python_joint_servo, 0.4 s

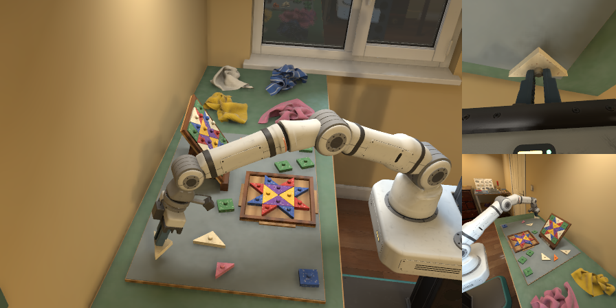R joints -25 58 46 -1 54 2, 799 338 84, 35 15 -92, -40 92 -1, 12. Torso joints 451. Base. Camera 522 1093 925, 10 -81 -58, -99 -13 2
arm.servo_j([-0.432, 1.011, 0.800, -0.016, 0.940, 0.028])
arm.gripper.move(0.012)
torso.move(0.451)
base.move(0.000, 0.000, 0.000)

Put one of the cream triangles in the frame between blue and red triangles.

arm.servo_j([-0.379, 0.750, 1.278, -0.040, 0.735, 0.065])
arm.gripper.move(0.008)
